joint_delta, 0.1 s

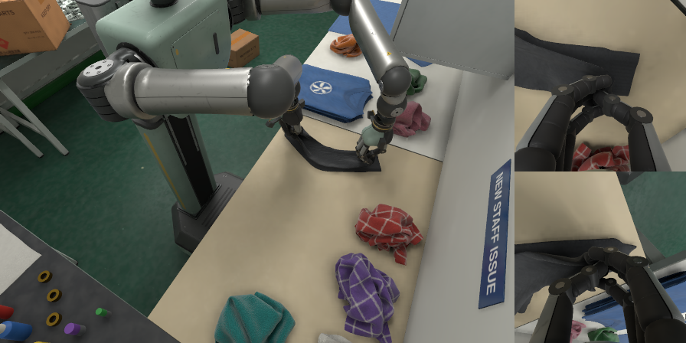R joints 99 -12 -113 104 -52 -4 51, 337 185 838, 2 24 -97, -89 44 9, 0, tips 0 1 141, 23 -5 141, 0 15 149, -23 -6 141. L joints 98 22 -121 74 -65 15 -10, 621 190 835, 0 1 -100, 89 46 0, 0, tips 0 0 140, 23 5 142, 0 -14 148, -23 4 141. Torso joints 706. Base. Camera 608 -506 1592, -32 49 -81, 87 49 -4

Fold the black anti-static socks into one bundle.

R485493492487511488494500t500513493i500500501m500478491r500500500 L491505495493508497491500t500488493i500501499m500519493r500500500 B500500500
